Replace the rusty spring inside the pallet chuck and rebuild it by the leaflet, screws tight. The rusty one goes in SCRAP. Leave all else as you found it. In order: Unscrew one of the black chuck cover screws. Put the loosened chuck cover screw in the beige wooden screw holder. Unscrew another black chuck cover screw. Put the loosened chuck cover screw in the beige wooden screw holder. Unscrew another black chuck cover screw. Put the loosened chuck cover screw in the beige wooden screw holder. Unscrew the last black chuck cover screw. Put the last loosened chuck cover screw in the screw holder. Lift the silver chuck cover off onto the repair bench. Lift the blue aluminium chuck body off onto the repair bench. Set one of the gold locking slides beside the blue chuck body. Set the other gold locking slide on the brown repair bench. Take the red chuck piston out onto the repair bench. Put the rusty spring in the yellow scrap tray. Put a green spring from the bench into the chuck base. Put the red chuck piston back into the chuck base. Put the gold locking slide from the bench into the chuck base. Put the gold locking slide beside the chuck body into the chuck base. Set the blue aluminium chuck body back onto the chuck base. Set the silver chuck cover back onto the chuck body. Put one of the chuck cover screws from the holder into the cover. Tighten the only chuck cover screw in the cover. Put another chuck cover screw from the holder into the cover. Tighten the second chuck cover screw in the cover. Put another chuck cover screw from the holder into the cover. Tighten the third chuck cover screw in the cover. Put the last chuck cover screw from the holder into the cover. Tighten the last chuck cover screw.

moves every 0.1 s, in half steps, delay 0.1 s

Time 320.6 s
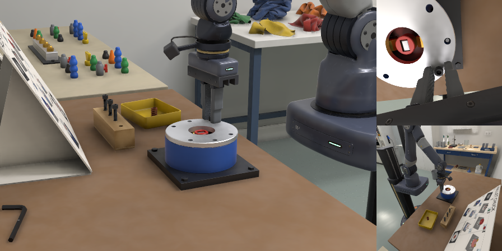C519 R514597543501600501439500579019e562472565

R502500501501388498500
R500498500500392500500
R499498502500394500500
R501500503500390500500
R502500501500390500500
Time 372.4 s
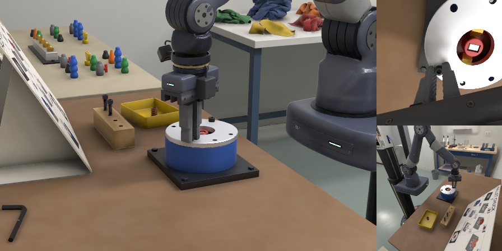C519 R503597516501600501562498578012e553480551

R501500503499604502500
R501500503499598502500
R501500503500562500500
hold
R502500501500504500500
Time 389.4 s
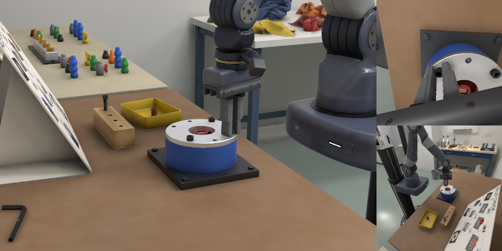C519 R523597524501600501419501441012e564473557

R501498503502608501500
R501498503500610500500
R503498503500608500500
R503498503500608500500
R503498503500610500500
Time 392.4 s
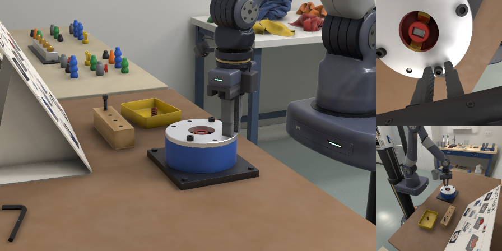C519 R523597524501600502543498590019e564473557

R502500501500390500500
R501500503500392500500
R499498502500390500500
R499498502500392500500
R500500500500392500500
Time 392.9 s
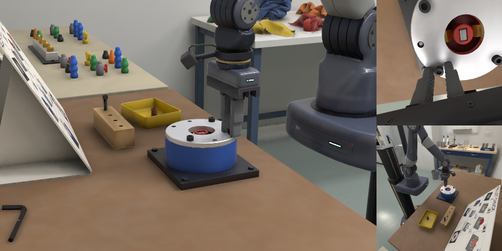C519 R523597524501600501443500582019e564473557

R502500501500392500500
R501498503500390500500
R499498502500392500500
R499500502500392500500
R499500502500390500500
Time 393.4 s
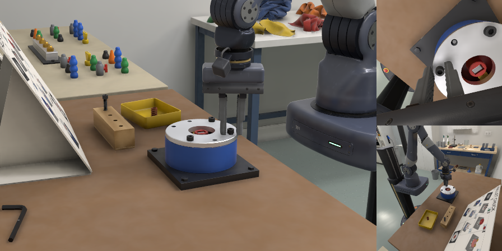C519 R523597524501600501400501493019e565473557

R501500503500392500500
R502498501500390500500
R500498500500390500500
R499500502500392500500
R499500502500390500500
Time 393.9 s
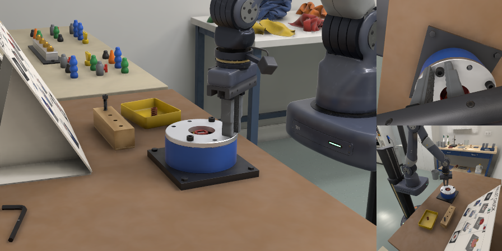C519 R523597524501600501456501410019e564473557

R500498500500392500500
R502498501500398500500
R501500503500438500500
hold
hold
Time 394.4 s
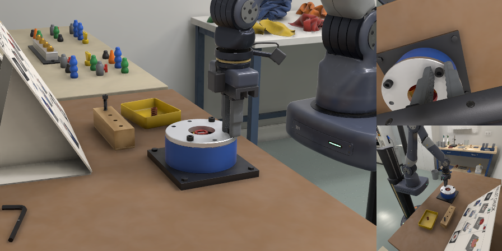C519 R523597524501600501543501409019e564473557

R499498502500500500481
hold
R500500500
hold
hold
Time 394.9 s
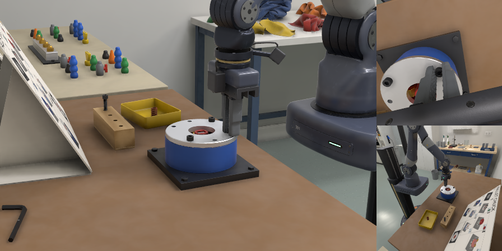C519 R523597524501600501544501410012e564473557

hold
R500500500500546500500
R500500500500592500500
R500500500499608502500
R499500502499608502500
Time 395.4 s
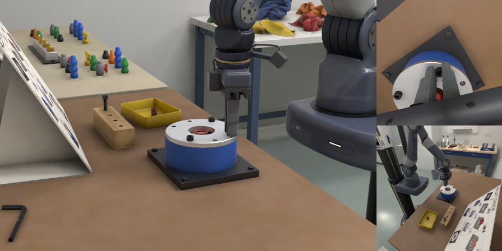C519 R523597524501600501500501400012e564473557

R499500502500608500500
R499500502500610500500
R501500503500610500500
R501500503500608500500
R501500503500610500500
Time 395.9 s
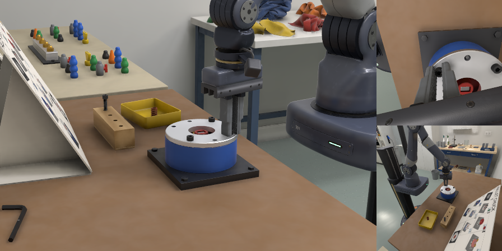C519 R523597524501600501414501450012e564473557

R501498503500610500500
R501498503500608500500
R503498503500608500500
R503498503500608500500
R503498503502608501500
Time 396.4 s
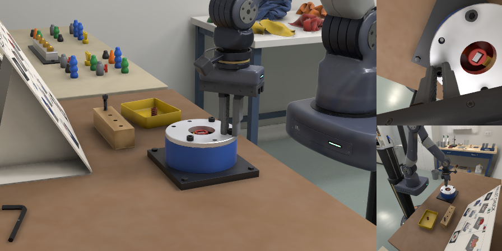C519 R522597524501600501413501549012e564473557

R503498503502610501500
R503498503500610500500
R503498503500610500500
R504498501500610500500
R504498501500610500500
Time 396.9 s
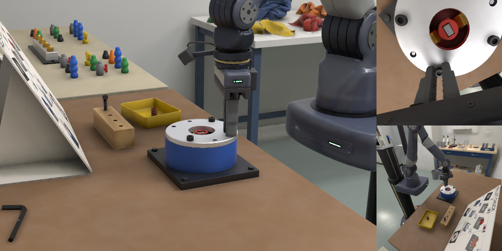C519 R522597524501600501499499600012e564473557

R504498501500608500500
R504498501500610500500
R504498501500608500500
R504498501500608500500
R504498499500608500500
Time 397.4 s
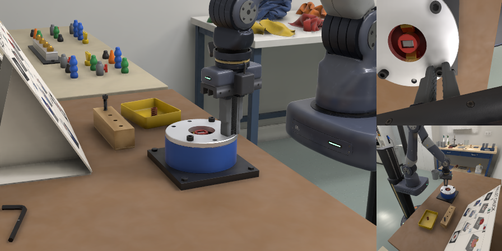C519 R522597524501600501586499552012e564473557

R503498499499610502500
R503498499499610502500
R503498499500610500500
R502498501500592500510
R502498501498514499507
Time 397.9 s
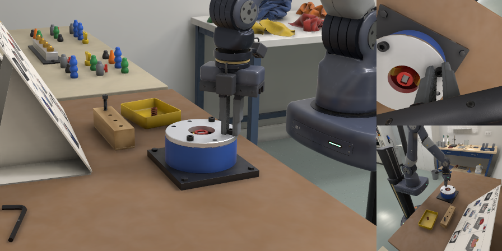C519 R523597524501600502588500452012e564473557

R502498501498434499500
R502498501500398500500
R503498499500390500500
R500498500500392500500
R499500502498392499500
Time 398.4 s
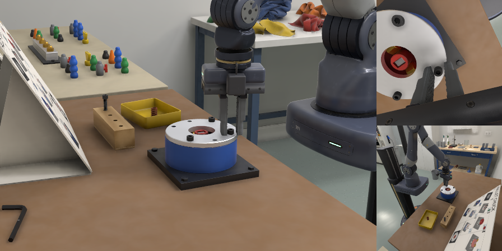C519 R523597524501600501598499518019e564473557

R499500502498390499500
R501498503500390500500
R501498503500390500500
R500500500500392500500
R500500500500390500500
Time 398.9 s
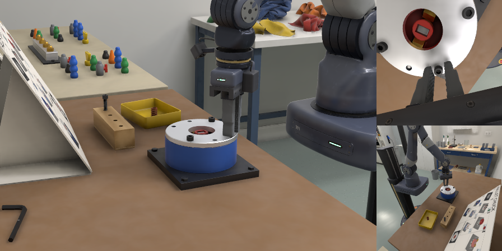C519 R523597524501600501534499594019e565473557

R499500502501390498500
R501498503501392498500
R499498502500392500500
R500500500500392500500
R502500501500392500500
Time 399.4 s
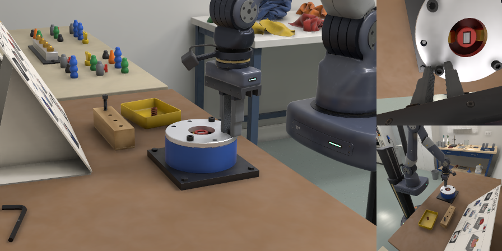C519 R523597524501600501436500577019e564473557

R501500503500390500500
R499498502500392500500
R499498502500390500500
R499500502500392500500
R501500503500390500500
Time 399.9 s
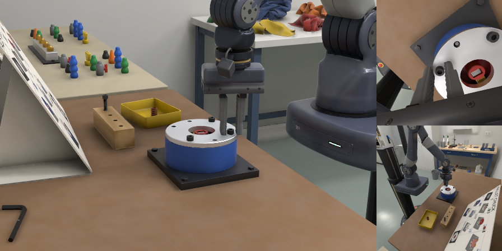C519 R523597524501600501401501483019e564473557

R502500501500390500500
R500498500500390500500
R499498502501392498500
R499500502501392498500
R499500502498392499500
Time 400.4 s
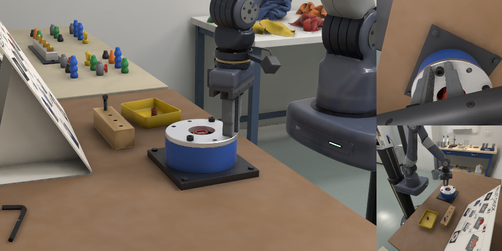C519 R523597524501600501465502406019e564473557

R500498500498390499500
R502498501500398500500
R501500503500438500500
R499500502
R499500502500498500500
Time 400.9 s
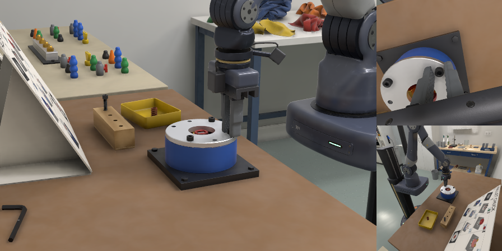C519 R523597524501600501543501410019e564473557

R500498500500500500481
R502498501
hold
hold
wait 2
R502500501499546502500
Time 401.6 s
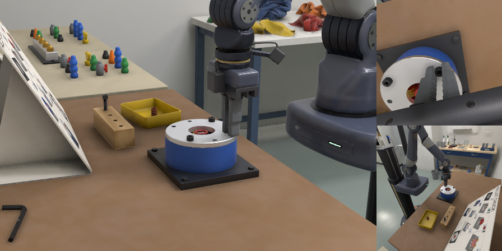C519 R523597524501600501544501410012e564473557

R502500501499592502500
R502500501500608500500
R501500503500610500500
R501500503500608500500
R501500503500610500500
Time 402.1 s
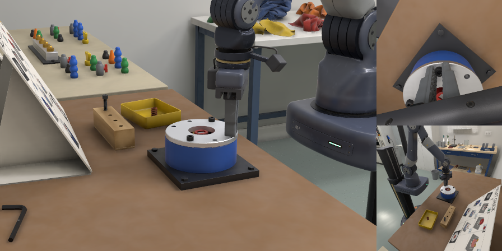C519 R523597524500600501470501405012e564473557

R501498503500610500500
R501498503500608500500
R501498503500610500500
R501498503500610500500
R501498503499608502500
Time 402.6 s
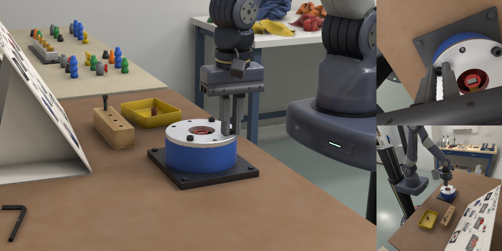C519 R522597524501600501402501479012e564473557

R501498503499610502500
R503498503500608500500
R503498503500608500500
R503498503500610500500
R503498503500612500500
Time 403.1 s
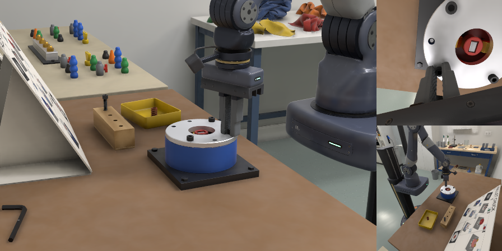C519 R522597524500600501432500573012e564473557

R503498503500610500500
R504498501500608500500
R504498501500610500500
R504498501500610500500
R504498501500610500500
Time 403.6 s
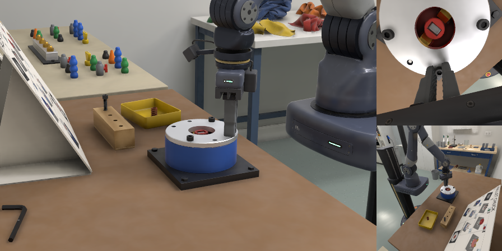C519 R522597524500600501530499596012e564473557

R504498501498610499500
R504498501498610499500
R504498501500610500500
R502498501500610500500
R502498501500608500500
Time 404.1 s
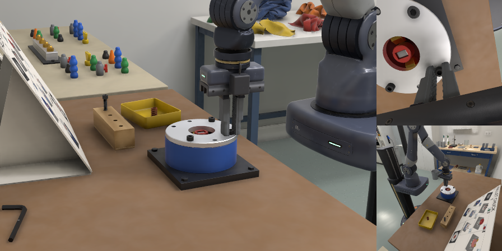C519 R522597524501600501598499522012e564473557

R502498501500610500500
R502498501500594500510
R502498501500518500508
R502498501500434500500
R500498500500398500500
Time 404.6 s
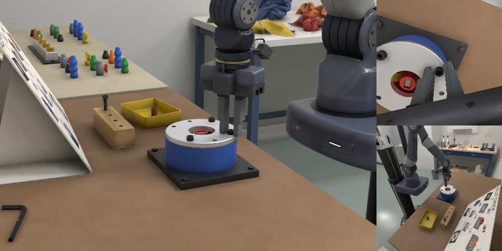C519 R523597524501600501587500450022e564473557

R499498502500392500500
R499500502498392499500
R499500502498390499500
R501500503500392500500
R502498501500392500500
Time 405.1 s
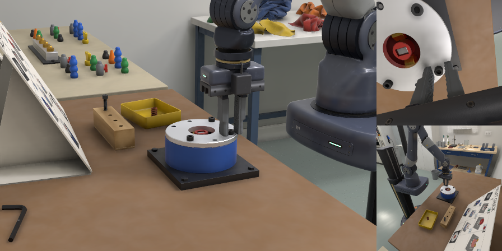C519 R523597524501600501588499548020e564473557

R500498500500390500500
R499500502500390500500
R499500502500390500500
R501498503501392498500
R501498503501392498500
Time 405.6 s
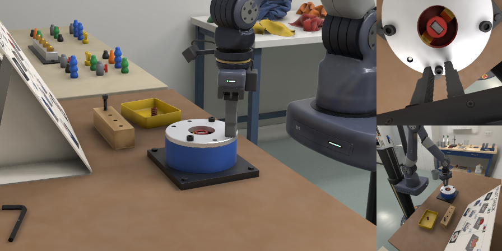C519 R523597524501600501503499600020e564473557

R500500500500392500500
R500500500500392500500
R499500502500390500500
R499500502500390500500
R501498503500392500500
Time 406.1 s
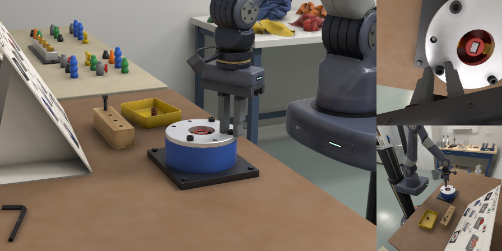C519 R523597524501600501415500553020e564473557

R502498501500390500500
R500500500500390500500
R499500502500390500500
R501498503501392498500
R501498503501392498500
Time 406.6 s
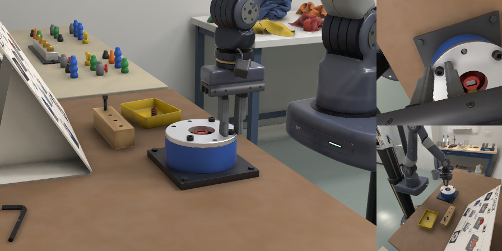C519 R523597524500600501412501453020e564473557

R500500500500392500500
R500500500498392499500
R499500502498390499500
R499498502500392500500
R501498503500400500500
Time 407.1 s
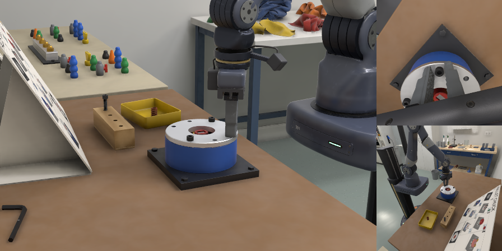C519 R523597524501600501497501400020e564473557

R502500501500438500500
R499500502
hold
R499498502500500500480
hold
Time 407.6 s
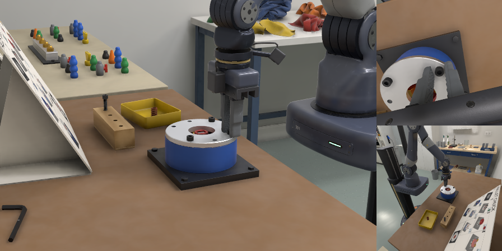C519 R523597524501600501544501410020e564473557

hold
hold
hold
hold
R502500501500546500500
R502500501500592500500
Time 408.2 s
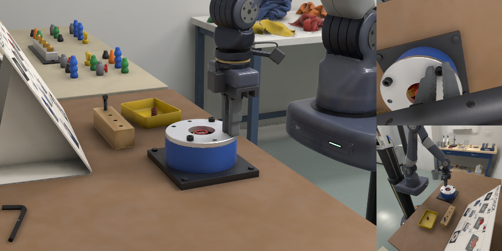C519 R523597524501600501544501410012e564473557

R502500501499606502500
R501500503499606502500
R501500503500606500500
R501500503500606500500
R501500503500606500500
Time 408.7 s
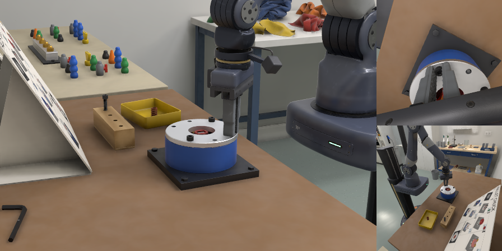C519 R523597524501600501451501413012e564473557

R501500503500608500500
R501500503500608500500
R501498503500606500500
R501498503500608500500
R501498503500610500500
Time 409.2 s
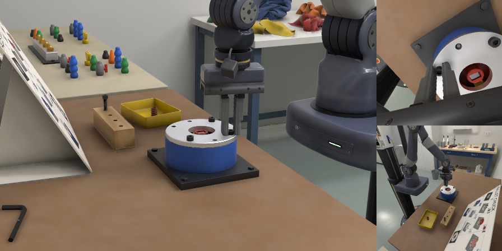C519 R522597524501600501400501496012e564473557

R503498503500608500500
R503498503499608502500
R503498503500608500500
R503498503500608500500
R503498503500608500500
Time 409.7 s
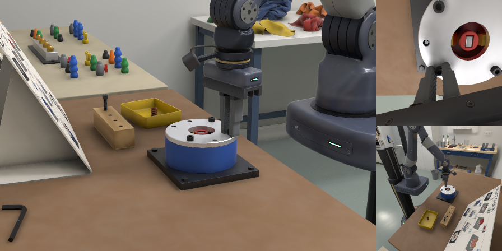C519 R522597524500600501445500584012e564473557

R504498501500608500500
R504498501501608498500
R504498501500608500500
R501498503500608500500
R499498502500608500500
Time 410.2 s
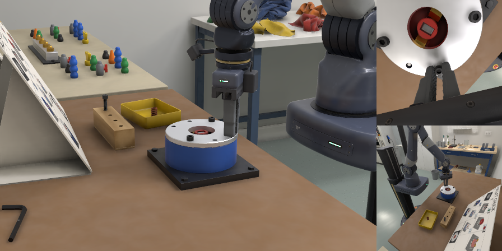C519 R523597524501600501543499590012e564473557

R501498503500610500500
R501498503499608502500
R501498503500610500500
R501498503500602500500
R503500503500564500500
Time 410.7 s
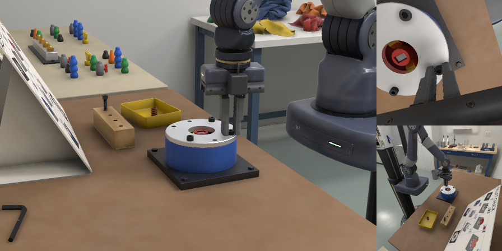C519 R522597524500600501598499520012e564473557

hold
hold
hold
R503500503501500498510
hold
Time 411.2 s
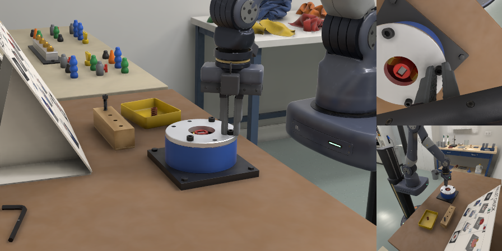C519 R522597524500600501598500482011e564473557

R501498503500500500500
R500498500
hold
hold
hold
R499488502
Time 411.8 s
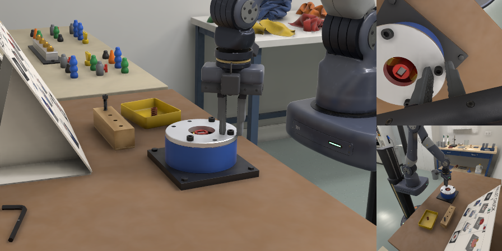C519 R523597524501600501598499481021e564473557

R496476505500496500500
R481466519500472500500
R463466533500448500500
R444476550500438500500
R432492561500436500500
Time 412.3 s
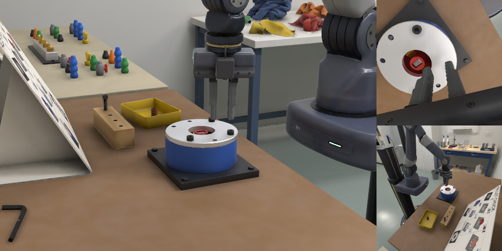C519 R517590529501600501600499508021e567471561

R428500566500438500500
R428500566501438503500
R428500566501438503500
R428500566502436501503
R428500564500436500500
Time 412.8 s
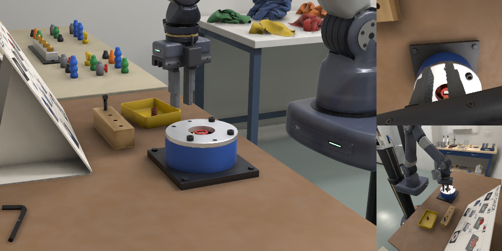C519 R497589547500600500578500563021e558473566

R428500564500436500500
R428500566502436501500
R427498567502436501500
R428498564502438501500
R428500566502436501500
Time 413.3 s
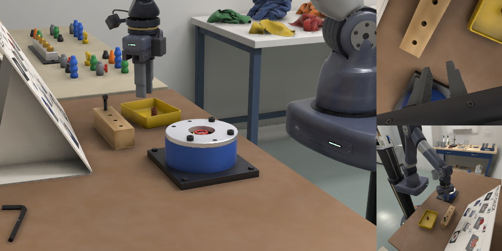C519 R479589563501600500534500594024e545479572

R428500564502436501500
R428500564502436501500
R434504561502436501500
R443508554500442500500
R468506531500464500500
